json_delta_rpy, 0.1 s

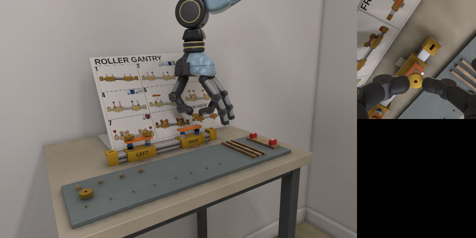R 702 -474 90, -1 1 -100, -96 27 1, 17, tips 0 -22 158, 30 95 176, 0 18 160, -30 95 176. Camera 618 261 272, 18 -95 -26, -98 -17 -5

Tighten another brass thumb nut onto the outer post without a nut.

{"arm": {"grip": 0.01}}
